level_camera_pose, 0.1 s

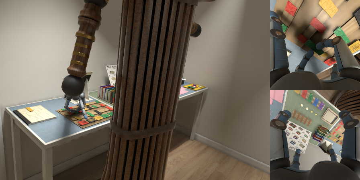R 76 223 1825, 0 100 0, -83 0 -56, 195, tips 0 -110 179, 109 0 179, 0 109 179, -109 0 179. L -358 629 1365, 0 100 0, 71 0 71, 18, tips 0 18 163, 137 0 165, 0 -19 163, -136 0 166. Base. Camera 1470, 3 29 96, 99 -11 0
R519556706500600500417500444195t500500500i500500500m500500500r500500500 L411657591500600500571500571018t500500500i500500500m500500500r500500500 B500500500

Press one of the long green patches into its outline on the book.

L401656591500600500589500546015t500499500i506500495m500502499r494500495
